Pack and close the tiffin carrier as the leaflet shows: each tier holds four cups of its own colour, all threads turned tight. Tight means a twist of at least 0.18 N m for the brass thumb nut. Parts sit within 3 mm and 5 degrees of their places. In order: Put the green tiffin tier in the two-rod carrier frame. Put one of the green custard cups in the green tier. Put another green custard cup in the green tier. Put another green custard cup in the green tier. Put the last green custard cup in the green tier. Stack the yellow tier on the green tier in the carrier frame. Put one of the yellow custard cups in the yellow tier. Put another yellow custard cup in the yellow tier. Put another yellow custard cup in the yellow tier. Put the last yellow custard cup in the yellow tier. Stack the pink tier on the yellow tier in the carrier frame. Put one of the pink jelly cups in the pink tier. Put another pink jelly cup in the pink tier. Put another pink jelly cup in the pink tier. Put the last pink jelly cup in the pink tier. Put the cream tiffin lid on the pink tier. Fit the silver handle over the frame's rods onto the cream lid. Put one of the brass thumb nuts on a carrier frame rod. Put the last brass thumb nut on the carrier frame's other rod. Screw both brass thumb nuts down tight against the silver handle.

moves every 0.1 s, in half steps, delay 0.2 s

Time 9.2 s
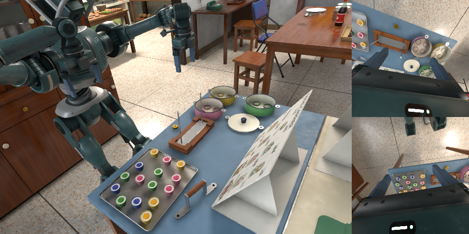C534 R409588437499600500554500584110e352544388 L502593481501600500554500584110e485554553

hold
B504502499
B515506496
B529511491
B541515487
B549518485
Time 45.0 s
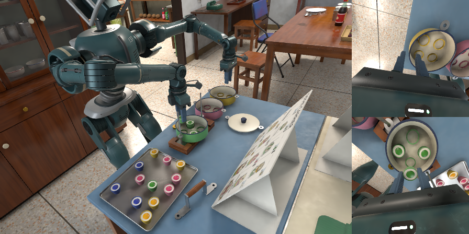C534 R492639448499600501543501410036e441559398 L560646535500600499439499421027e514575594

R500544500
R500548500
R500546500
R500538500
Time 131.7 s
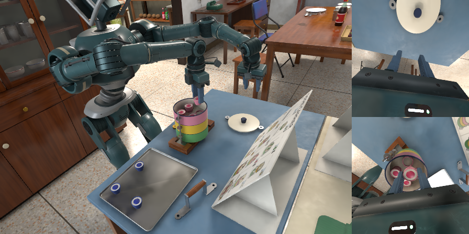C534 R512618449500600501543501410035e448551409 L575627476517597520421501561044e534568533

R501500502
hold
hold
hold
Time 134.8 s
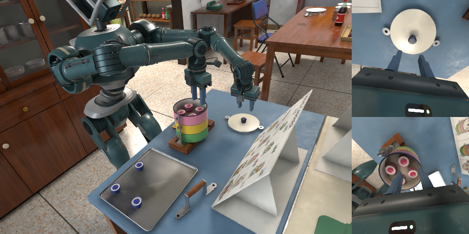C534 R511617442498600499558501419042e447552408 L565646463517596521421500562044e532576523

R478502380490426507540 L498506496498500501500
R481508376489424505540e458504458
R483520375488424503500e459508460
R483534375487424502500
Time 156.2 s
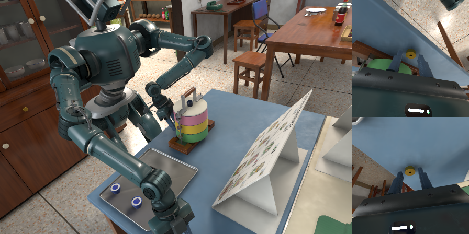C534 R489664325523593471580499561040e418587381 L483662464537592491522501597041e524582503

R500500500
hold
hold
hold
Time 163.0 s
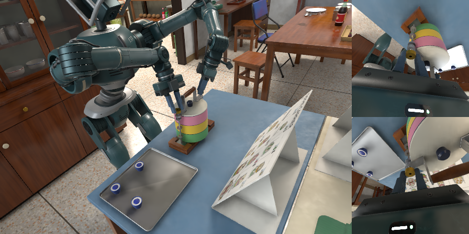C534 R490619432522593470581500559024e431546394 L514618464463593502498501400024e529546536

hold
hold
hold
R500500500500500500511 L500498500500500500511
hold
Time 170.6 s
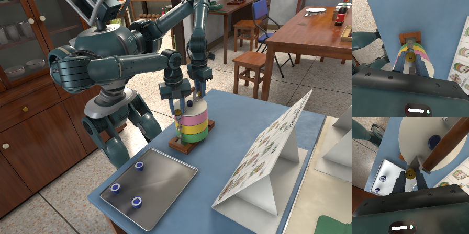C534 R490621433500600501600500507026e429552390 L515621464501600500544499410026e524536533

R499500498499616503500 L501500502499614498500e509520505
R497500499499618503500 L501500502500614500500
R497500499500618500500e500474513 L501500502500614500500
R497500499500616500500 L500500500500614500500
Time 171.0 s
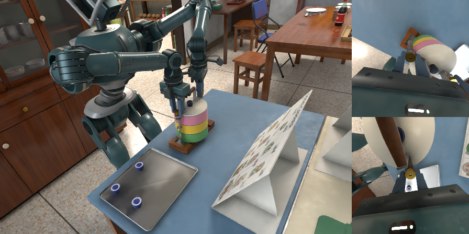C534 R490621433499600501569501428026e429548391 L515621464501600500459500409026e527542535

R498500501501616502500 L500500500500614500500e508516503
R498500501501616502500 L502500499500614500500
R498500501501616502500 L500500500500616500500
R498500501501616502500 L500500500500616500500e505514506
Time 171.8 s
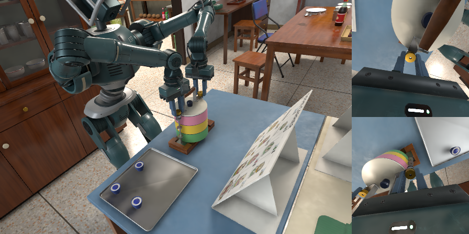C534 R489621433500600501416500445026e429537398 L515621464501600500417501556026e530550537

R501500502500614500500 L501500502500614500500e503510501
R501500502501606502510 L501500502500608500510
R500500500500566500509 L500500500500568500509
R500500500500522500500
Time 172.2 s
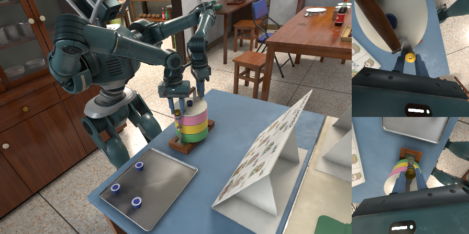C534 R489621433500600501404500529026e430530403 L515621464501600500490500599026e531553537

hold
R500500500500492500500 L500500500500492500500
R500500500500452500500 L500500500500452500500
R500500500500408500500 L500500500500408500500e495484498
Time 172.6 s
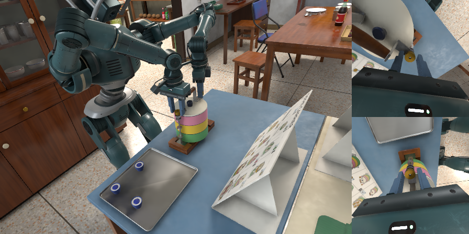C534 R489622433500600501417499556035e430528406 L515621464501600500520500598035e532554537

R499500498500388500500 L499500498500388500500
R499500498499386498500e498526477 L500500500500386500500
R500500500499386498500 L500500500500386500500
R500500500500386500500 L498500501500386500500
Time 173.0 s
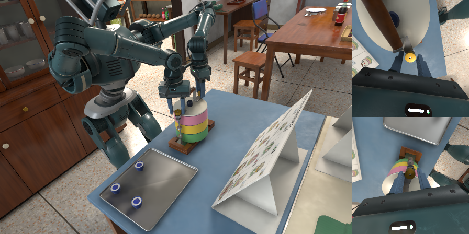C534 R489622433499600501400499501035e429533401 L515621464501600500463500593035e531552537

R500500500500386500500 L500498500500386500500e493480499
R500500500500386500500 L500498500500386500500
R498500501499386498500 L500500500500384500500
R500500500499386498500e498520487 L500500500500386500500
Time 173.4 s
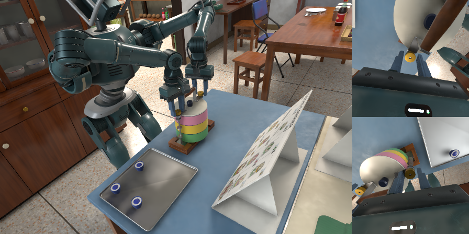C534 R489621433499600501435500424035e429539396 L515621464501600500405501532035e530549537

R500500500500386500500 L500500500500386500500
R500500500500386500500 L500500500500386500500e491478495
R500500500500386500500 L500500500500386500500
R500500500500386500500 L500498500500386500500
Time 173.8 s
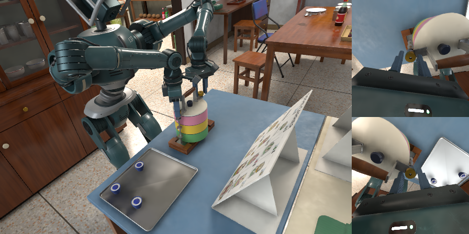C534 R489621433499600501516501401035e429545393 L515620464501600500415501447035e529545536

R500500500500386500500e499516494 L498500501500386500500
R500500500499386498500 L500500500500384500500e485474492
R500500500499386498500 L500500500500386500500
R500500500500384500500 L500500500500386500500
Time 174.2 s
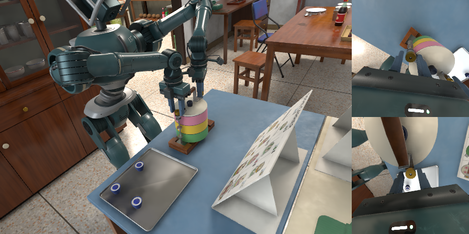C534 R489621433499600500586501449035e429549391 L515621464501600500486500401035e527541535

R500502500501386502500 L500500500500386500500
R500500500500394500481e500512496 L499500498500394500481
R500500500500434500500 L500500500500434500500
R500500500500478500500 L500498500500476500500
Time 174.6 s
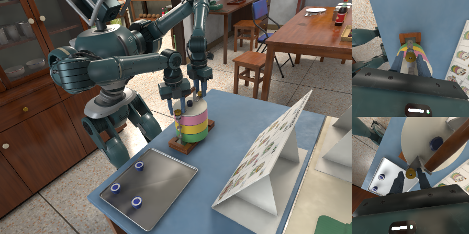C534 R489621433499600501594500533035e429554389 L515621464501600500567499425035e523535533

hold
R499502498500500500500
hold
hold
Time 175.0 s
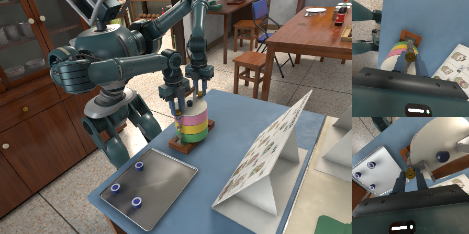C534 R489621433500600501580500559026e429554389 L515621464501600500586499449026e522533532

R500502500500548500500 L500500500500550500500
R500502500500598500500 L501500502500598500500
R500502500500614500500e501480506 L501500502500612500500e512522507
R497502499500616500500 L501500502502614499500
R497502499501616502500 L501500502502614499500
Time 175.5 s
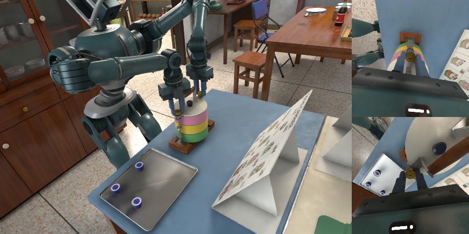C534 R489621433500600501596500528026e429553389 L515621464501600500562499421026e524536533

R497502499501614502500 L501500502500614500500
R497500499499614503500e501476511 L501500502500614500500
R498500501499616503500 L501500502500614500500
R498500501501616502500 L501500502500616500500e506514504
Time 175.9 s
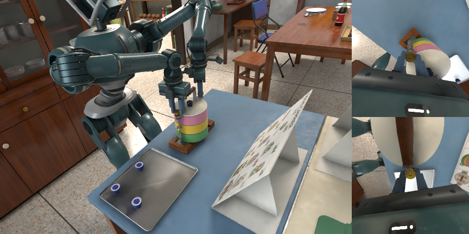C534 R490621433500600501583501444026e429550391 L515621464501600500480500402026e527541535

R498500501501616502500 L501500502500616500500
R498500501501614502500 L500500500500614500500
R498500501501614502500e501472515 L500500500500614500500
R498500501501614502500 L501500502500614500500
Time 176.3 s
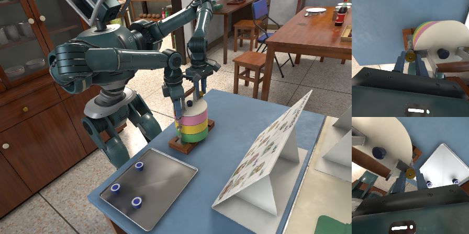C534 R490621433499600501510501401026e429545393 L515621464501600500412501453026e529545536

R498500501500616500500 L501500502500614500500e505512506
R498500501500616500500 L501500502500614500500
R498500501501614502500 L501500502500616500500
R499500503501614502500e503468525 L501500502500616500500e505514502
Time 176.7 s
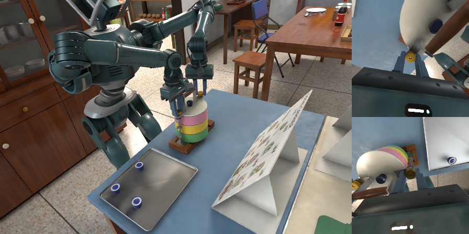C534 R489621433500600501430500428026e429539396 L515621464501600500407501537026e530549537

R499500503501614502500 L501500502500614500500
R499500503501614502500 L501500502500614500500
R499500503501606502510 L501500502500606500510e503510501
R501500502501566502509 L501500502500566500509
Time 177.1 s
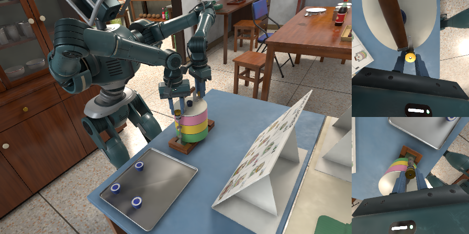C534 R489621433500600501400500508026e429532401 L515621464501600500469500595026e531553537

L501500502500524500500
hold
R499500498500492500500 L499500498500492500500
R500500500500452500500 L499500498500450500500
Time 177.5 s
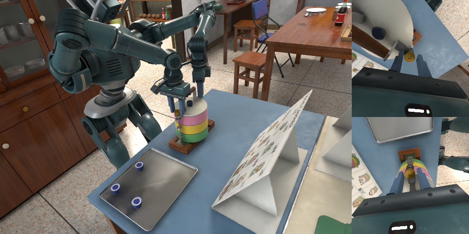C534 R489622433500600501417499556035e430528405 L515621464501600500520500598035e532554538

R500500500500408500500 L499500498500408500500
R499500498499388498500 L500500500500390500500e495484498
R499500498499386498500 L498500501500386500500
R500500500499386498500 L498498501500384500500
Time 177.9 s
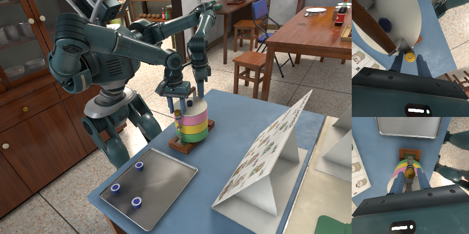C534 R489621433499600502403499522035e430532402 L515621464501600500484500599035e532554537

R501500502500386500500e501524484 L500500500500386500500e495482498
R500500500500386500500 L500500500500386500500
R500500500499386498500 L500498500500386500500
R500500500499386498500 L500500500500386500500
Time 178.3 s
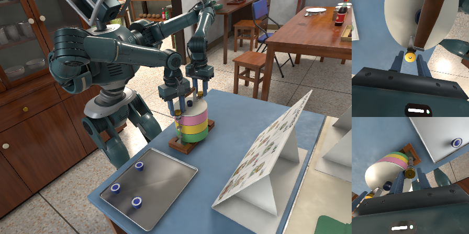C534 R489621433499600501420500440035e429538397 L515621464501600500414501551035e530550537

R500500500500386500500 L500500500500384500500e492478497
R500500500500386500500 L500500500500384500500
R500500500500386500500e500518491 L500500500500386500500
R500500500500386500500 L500500500500386500500
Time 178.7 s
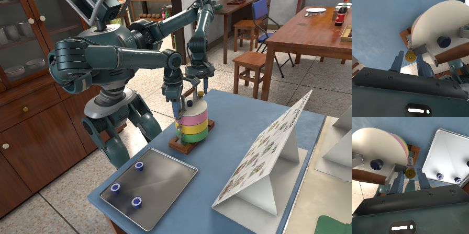C534 R489621433499600501495501400035e429544393 L515621464501600500406501467035e529546536

R500500500499386498500 L500498500500386500500
R500500500499386498500 L499500498500386500500e487474491
R500500500500384500500 L500500500502386499500
R500500500500384500500e499516494 L500500500500386500500
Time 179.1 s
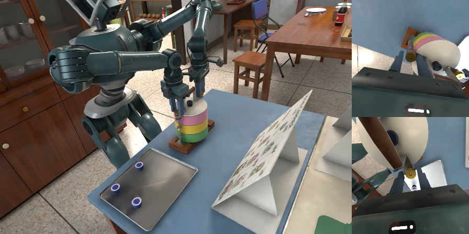C534 R489621433499600501573501431035e429549391 L515621464501600500465500406035e527542536

R500502500500386500500 L500500500500386500500
R500500500500386500500 L498500501500386500500
R499500498500394500481 L499500498500394500481
R500500500500434500500 L500500500500434500500
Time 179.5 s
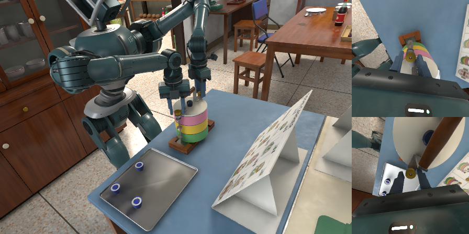C534 R489621433500600500599500512035e429553390 L515621464501600500549499413035e524537534

L500500500500476500500
hold
hold
hold
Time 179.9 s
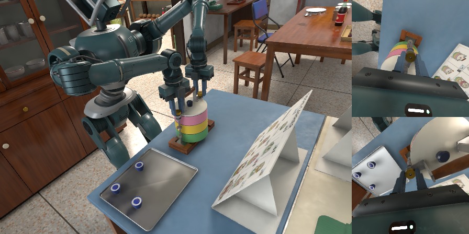C534 R489621433500600501580500559025e429555389 L515621464501600500586499448025e522534532

R498502501500548500500e500486504 L500500500500550500500
R498502501500596500500 L500500500500598500500
R498502501500614500500 L500500500500612500500e512520507
R498500501501614502500 L500500500500612500500
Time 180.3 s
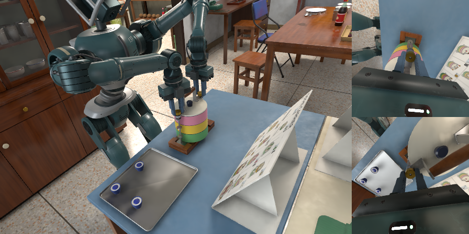C534 R489621433500600500593500537024e429554389 L515621464501600500569499428024e523535533

R498500501501614502500 L500500500500614500500
R498500501501616502500e500478509 L500500500500616500500
R498500501501614502500 L500500500500616500500
R498500501501614502500 L501500502500614500500e509518505
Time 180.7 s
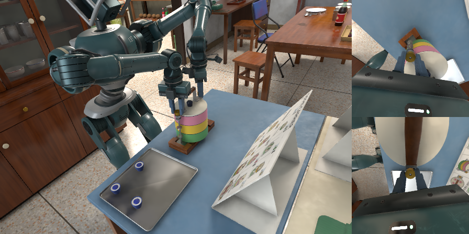C534 R489621433500600500588500453024e429551390 L515621464501600500490500400024e526540535

R498500501501614502500 L501500502500614500500
R498500501501614502500 L501500502500614500500
R498500501501616502500e500474513 L500500500500614500500
R498500501501616502500 L500500500500614500500
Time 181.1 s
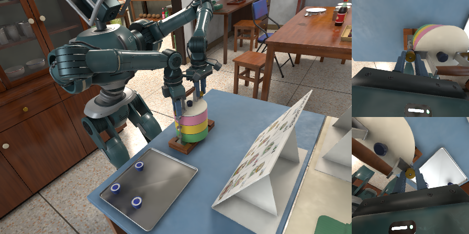C534 R489621433500600500521500402024e429546392 L515621464501600500417501444024e528545536

R498500501501614502500 L501500502500614500500e504510503
R498500501503614501500 L501500502500616500500
R498500501503614501500 L501500502500616500500
R498500501501614502500e502468523 L501500502500614500500
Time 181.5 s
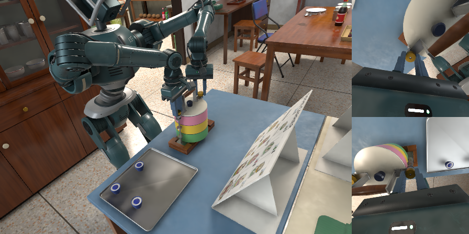C534 R489621433499600501439500421024e429541395 L515621464501600500404501527024e530549537

R498500501501614502500 L501500502500614500500
R499500503501614502500 L501500502500614500500e503510501
R499500503501616502500 L501500502500614500500
R499500503501606502511 L501500502500606500511
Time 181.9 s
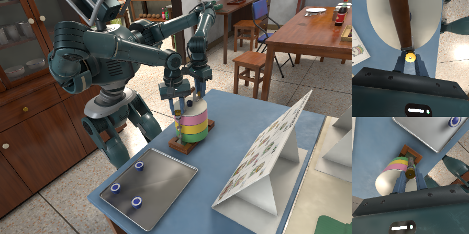C534 R489621433500600501400500496024e429534400 L515621464501600500459500591024e531552537

R499500503499566503500 L501500502500566500500
L501500502500524500500
R499500498500504500500
R501500497502492499500 L497500499500492500500
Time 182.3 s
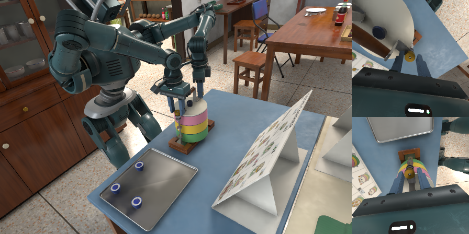C534 R489622433499600501417499555035e430529405 L515621464501600500519500598035e532555538

R502500499500450500500 L497500499500450500500e496488497
R500500500500408500500 L500500500500408500500
R500500500500390500500 L502500499500390500500
R500500500499386498500 L500500500500386500500e496488497
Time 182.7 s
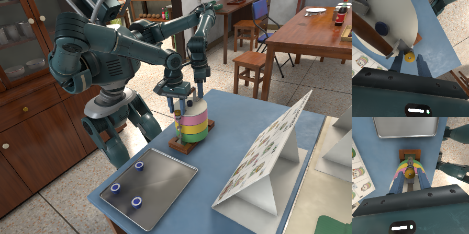C534 R489622433499600501405499532035e430530404 L515621464501600500494500600035e532554537

R500500500499386498500 L500498500500386500500
R500498500500386500500 L499498498500386500500e495482498
R500500500500386500500 L499500498500384500500
R500500500500386500500e499524485 L500500500500384500500
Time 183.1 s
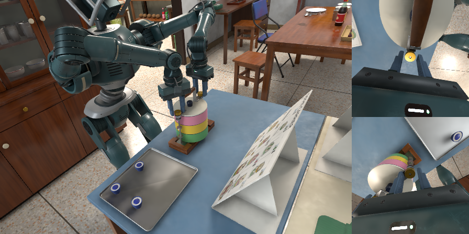C534 R489621433499600501414500449035e429537398 L515621464501600500420501560035e531551537

R500500500500386500500 L500500500500386500500
R500500500499386498500 L500500500500386500500e492478497
R499500498499386498500 L500500500499386498500
R499500498500386500500 L498500501499386498500
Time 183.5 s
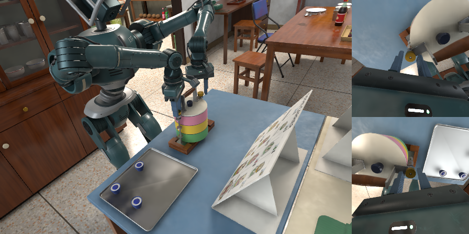C534 R489621433499600501484501401035e429543394 L515621464501600500403501477035e530548536

R500500500500384500500e501518493 L500500500500386500500
R500500500500386500500 L502500499500386500500
R500500500500386500500 L500500500500386500500e488476494
R500502500500386500500 L498498501500386500500
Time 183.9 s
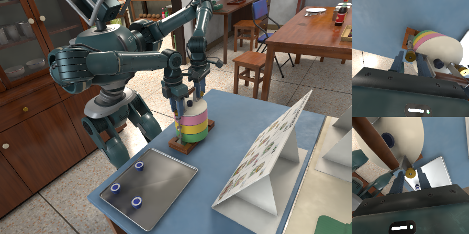C534 R489621433499600500565501424035e429548391 L515621464501600500455501411035e528544536

R500500500500386500500 L500498500500386500500
R500500500500386500500e500514496 L500500500500386500500e485474492
R500500500500386500500 L500500500500386500500
R500500500500394500481 L500500500500394500481
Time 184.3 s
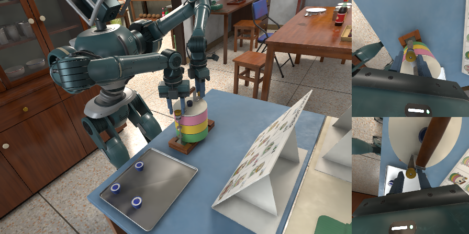C534 R489621433499600500600501501035e429552390 L515621464501600500539500408035e525539534

R500500500500434500500 L500500500500434500500
R500502500500476500500 L500500500500476500500
L500500500
hold
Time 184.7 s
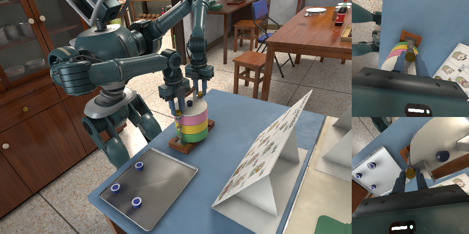C534 R489621433500600500581500559026e429555389 L515621464502600500585499448026e522534532

hold
R498502501500550500500e499488503 L500500500500550500500
R498502501500598500500 L500500500500598500500
R498502501501614502500 L500500500500612500500
R497500499501616502500e501484506 L500500500500614500500
